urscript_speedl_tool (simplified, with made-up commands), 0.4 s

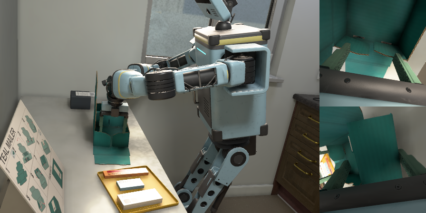R -182 549 1529, -23 76 -61, -16 59 79, 98. L -133 552 1289, 0 100 0, 98 0 19, 89. Base. Camera 636, 4 31 95, 99 -13 0

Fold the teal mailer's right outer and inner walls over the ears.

right: speedl(in_tool([-0.003, -0.079, 0.002, 0.20, 0.54, 0.10]), a=5)
right: rq_move(55)
left: speedl(in_tool([0.000, 0.000, 0.000, 0.00, 0.00, 0.00]), a=5)
left: rq_move(47)
set_base([0.000, 0.000, 0.000])
